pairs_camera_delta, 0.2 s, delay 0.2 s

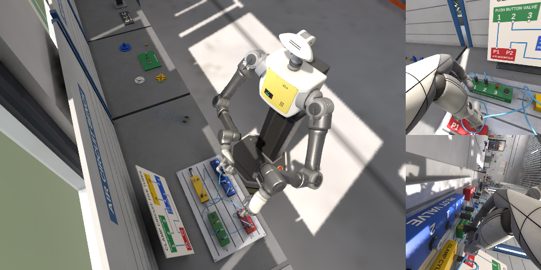R 110 234 1405, -54 84 5, 75 51 -42, 2, tips 18 38 122, 19 63 124, 7 49 67, -11 47 60. L 197 361 1187, -36 36 86, 43 -75 50, 15, tips 16 -29 122, 18 -73 123, 7 -47 80, -11 -43 72. Base. Camera 1406, 0 -54 -84

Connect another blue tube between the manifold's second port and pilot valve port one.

R: position x=+0 y=+0 z=+0 grip=-2 thumb thumb_x=-1 thumb_y=+13 thumb_z=-5 index index_x=+2 index_y=-12 index_z=-7 middle middle_x=+0 middle_y=+0 middle_z=+0 ring ring_x=+0 ring_y=+0 ring_z=+0 | L: position x=-43 y=-31 z=-54 rotation rx=-10.2 ry=+24.8 rz=+13.5 grip=+1 thumb thumb_x=+0 thumb_y=+0 thumb_z=+0 index index_x=+0 index_y=+0 index_z=+0 middle middle_x=+0 middle_y=+0 middle_z=+0 ring ring_x=+0 ring_y=+0 ring_z=+0
